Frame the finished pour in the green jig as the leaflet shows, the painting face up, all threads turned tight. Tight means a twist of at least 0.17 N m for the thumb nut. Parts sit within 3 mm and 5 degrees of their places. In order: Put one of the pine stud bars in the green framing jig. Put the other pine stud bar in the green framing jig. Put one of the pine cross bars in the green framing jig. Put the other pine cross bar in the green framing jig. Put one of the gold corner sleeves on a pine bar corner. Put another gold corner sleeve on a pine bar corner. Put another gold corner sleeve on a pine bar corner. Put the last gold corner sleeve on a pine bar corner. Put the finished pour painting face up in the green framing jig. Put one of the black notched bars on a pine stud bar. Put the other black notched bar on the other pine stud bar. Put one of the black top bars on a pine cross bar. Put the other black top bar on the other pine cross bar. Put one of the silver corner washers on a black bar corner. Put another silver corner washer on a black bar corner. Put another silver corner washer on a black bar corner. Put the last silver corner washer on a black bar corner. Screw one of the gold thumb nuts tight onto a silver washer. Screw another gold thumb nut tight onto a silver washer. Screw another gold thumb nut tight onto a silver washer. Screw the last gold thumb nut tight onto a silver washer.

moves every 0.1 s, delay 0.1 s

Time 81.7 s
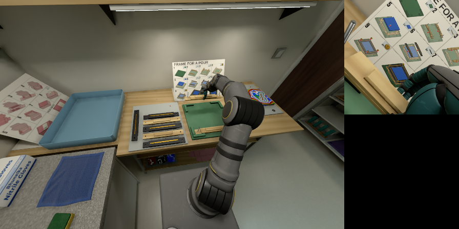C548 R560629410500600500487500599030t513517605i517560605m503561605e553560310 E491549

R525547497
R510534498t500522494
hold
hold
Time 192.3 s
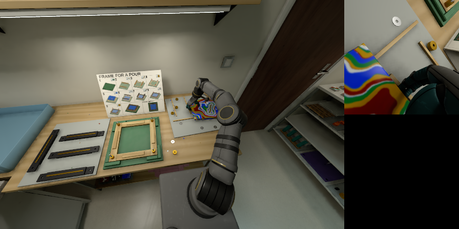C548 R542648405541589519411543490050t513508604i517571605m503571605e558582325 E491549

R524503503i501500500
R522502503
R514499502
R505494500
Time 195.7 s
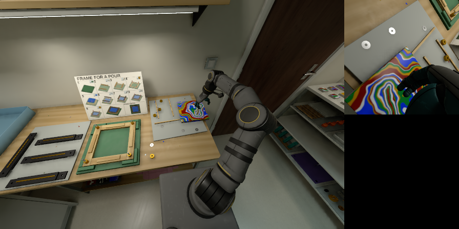C548 R552629390541589519411543490050t513508604i518571605m503571605e564567310 E491549

B500481500
hold
hold
hold
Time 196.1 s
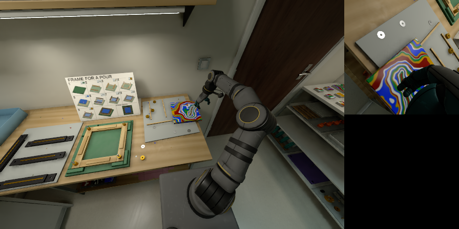C548 R552629390541589519410543490050t513508604i518571605m503571605e564567310 E491549

hold
hold
hold
hold
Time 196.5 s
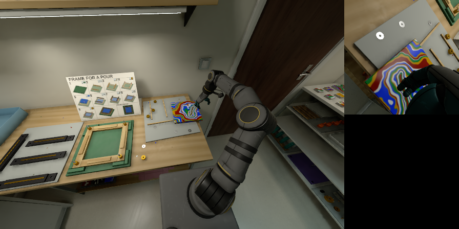C548 R552628390541589519411544490050t513508604i518571605m503571605e565567310 E491549

R499499503499508500500
R498499506498517500500
R496499510497529500500
R496499512496537500500
R496499513496542501500
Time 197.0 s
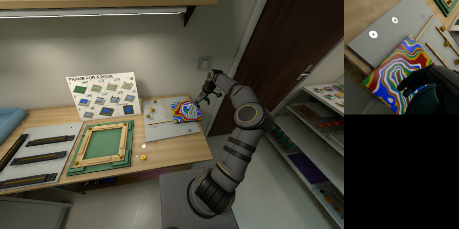C548 R552628392543589511410543502050t513508604i518571605m503571605e563567312 E491549

R496500512496544501500
R497500512496545502500
R497500511496545502500
R498500511496545503500
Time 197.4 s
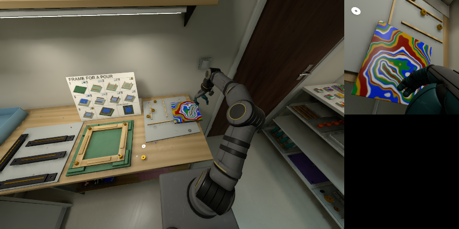C548 R550628395542590486420544541050t513508604i518571605m503571605e559568316 E491549

R499501510497545503500
R499502510497545503500
R499503509498546504500
R500503509498546504500
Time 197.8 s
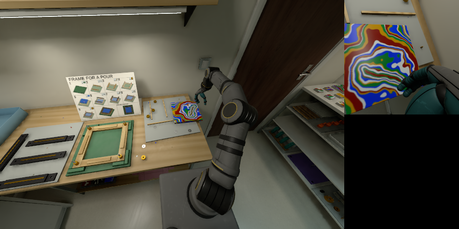C548 R549629398523590463453544576050t513508604i518571605m503571605e554570319 E491549

R501503507499545504500e498499500
R501503506499545505500
R501504505500545505500
R501505505501546505500
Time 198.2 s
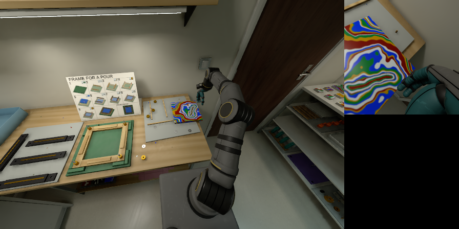C548 R549630399501590456488544589050t513508604i518571605m503571605e554569319 E491549

R501506504501545504500
R501506503502545504500
R501507502502545504500
R501507501503546504500
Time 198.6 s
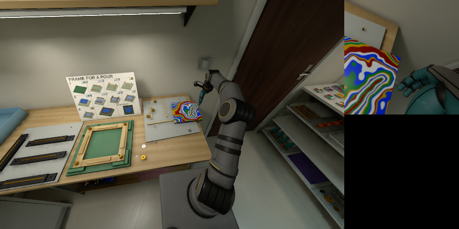C548 R548632401472589465536544583050t513508604i518571605m503571605e551566317 E491549

R501508501503546504500
R501508500503546504500
R501509499504545503500
R501510498504545502500
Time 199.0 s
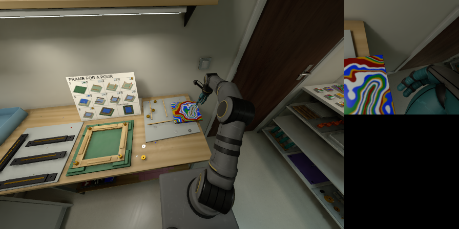C548 R547634402457589483566544561050t513508604i518571605m503571605e548563316 E491549

R500510498504544502500
R500511498504537501500
R500512498503529501500e492498500
R500509499502518500500
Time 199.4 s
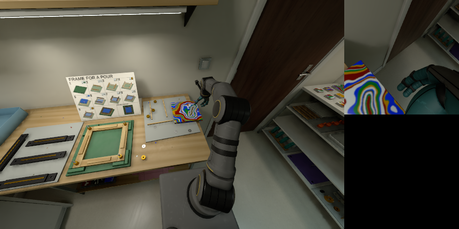C548 R547638402453588509586544525050t513508604i518571605m503571605e543561314 E491549

hold
hold
hold
hold
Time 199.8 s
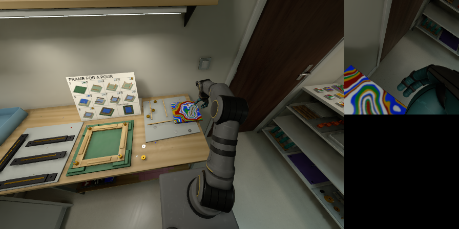C548 R547640402455587518589543512050t513508604i518571605m503571605e542561315 E491549

R502507500499500507500
R504514500498500514500
R507520501497500520500
R509520501497500524500
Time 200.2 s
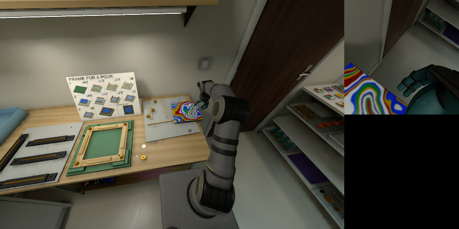C548 R548643402445582517584553511050t513508604i518571605m503571605e546563316 E491549

R509521501497500526500
R509521501497500526500
R508521501497500524500
R506519501498500520500
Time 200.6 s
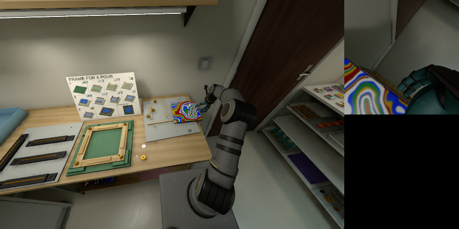C548 R550649403427567514568573509050t513508604i518571605m503571605e554568318 E491549

R502513500499500513500
R499507500
R494502499
R490501498
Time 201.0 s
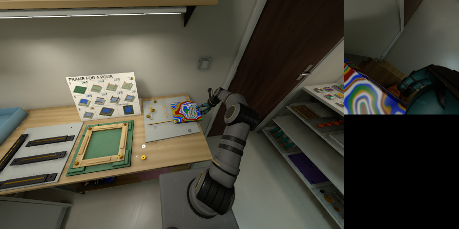C548 R550653403418556513557582508050t513508604i518571605m503571605e561575320 E491549

R487500498
R486500498
R488499498499500502500
R490498499499499504500
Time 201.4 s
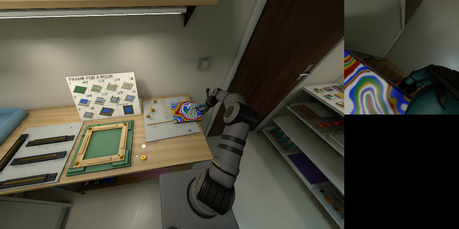C548 R546653402418556514557582508050t513508604i518571605m503571605e560574320 E491549

R495497499499500508500
R498495500498500512500
R502493500497500517500
R504491501497500521500i499499500
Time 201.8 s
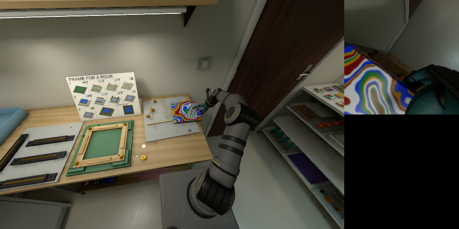C548 R544652402412546512547588506050t513508604i518571605m503572605e562576320 E491549

R505488501497500522500
R505487501498500520500
R504490500499500514500
hold
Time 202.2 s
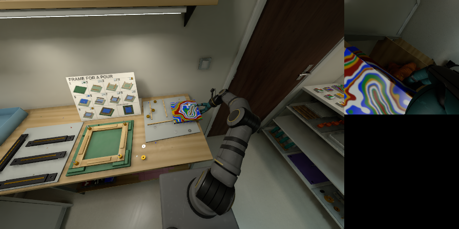C548 R546647402404526511526596503050t513508604i517571605m503571605e567583321 E491549

R501497500
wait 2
Rt500503500m500497500
Rt500505500m500495500
Ri501500500
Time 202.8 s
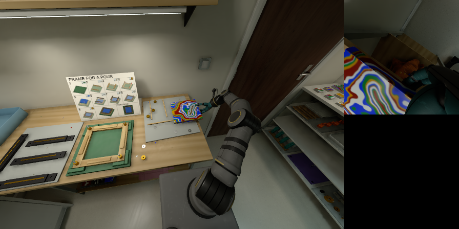C548 R546647402403523511524597504050t513508604i517571605m503571605e568584321 E491549

Rt500505500m500501500
Rt500504500
Rt499504500
Rt499504500
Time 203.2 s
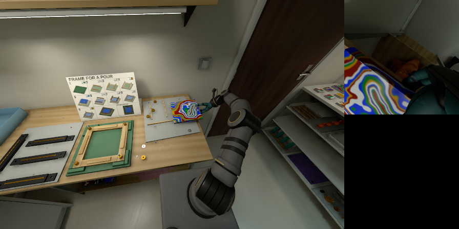C548 R546647402403523511524597504044t513514604i518571605m503570605e568584321 E491549

Ri499500500
Rt500503500
Rt500503500
Rt500503500
Rt500503500
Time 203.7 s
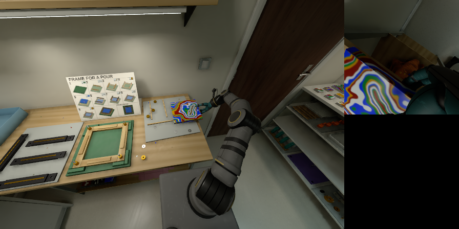C548 R546647402403523511524597504040t513519605i517572605m503571605e568584321 E491549

Rt500503500
Rt500503500
Rt500503500
Rt500503500
Rt500503500
Rt500503500
hold
Rt500502500
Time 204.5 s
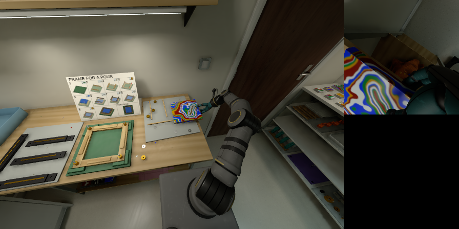C548 R546647402403523511524597504032t513526604i517572605m503571605e568584321 E491549

Rt500503500
hold
Rt500503500
Rt500503500
Rt500503500
Rt500503500
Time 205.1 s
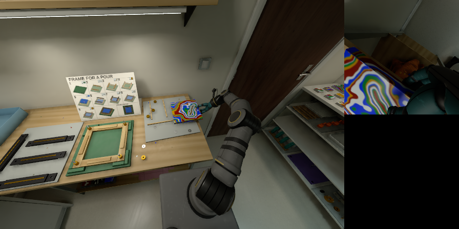C548 R546647402403523511524597504029t513530605i517572605m503571605e568584321 E491549

Rt500503500
Rt499503500
Rt499503500
Rt500504500
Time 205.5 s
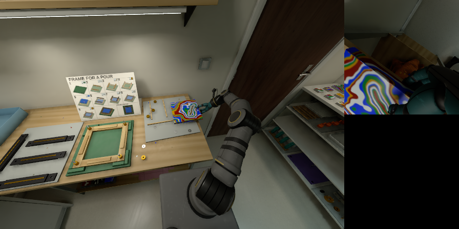C548 R546647402403523511524597504026t513533605i517572605m503571605e568584321 E491549

Rt500502500
Rt501507497i500494500m500497500
Rt502516492i500486499m500493499
Rt504525485i500479497m500489498
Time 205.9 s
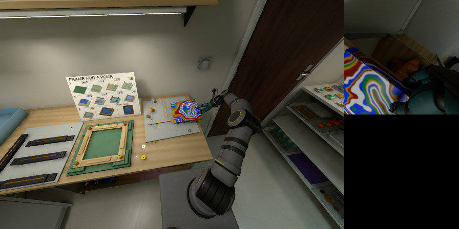C548 R546647402403523511524597504019t513538603i517570605m503570605e568584321 E491549

Rt503522485i500480496m500490498
Rt503522487i500479496m501490498
Ri499479495
R500499500499500501500
R500499500499500502500m500491498
R500499500499500503500
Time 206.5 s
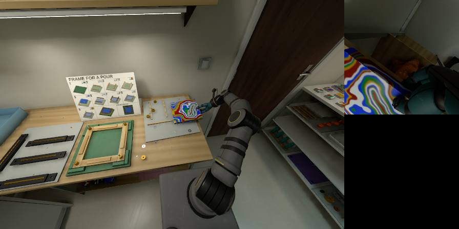C548 R546647402403523511524597503011t514542602i517566605m504566605e568585321 E491549

R501499500500500503500
R501498500500500504500
R502498500500500504500
R501497500499500505500
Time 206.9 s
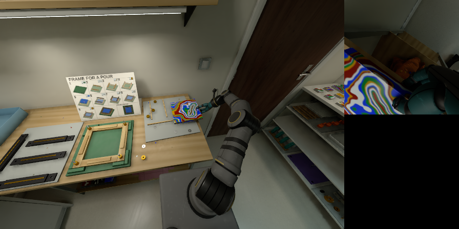C548 R546646402403520511521598503011t513542602i517566605m503566605e568586321 E491549

R501496500499500505500
R501494500499500505500
R502492500499500506500
R502489500499500506500t504523485i500482496
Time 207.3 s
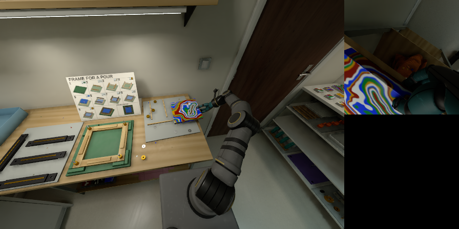C548 R546645402402515511516599502011t513541602i517565605m503566604e569587321 E491549

R502486501499500507500
R501482501499500507500
R501480500500500506500
R501484500
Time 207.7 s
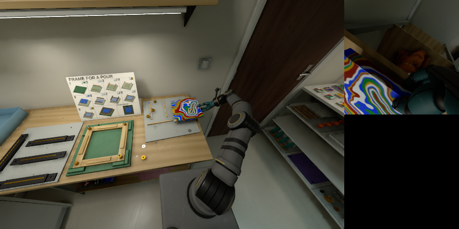C548 R547641402401509511509600501011t513541602i518565605m504566604e570589321 E491549

hold
hold
hold
hold
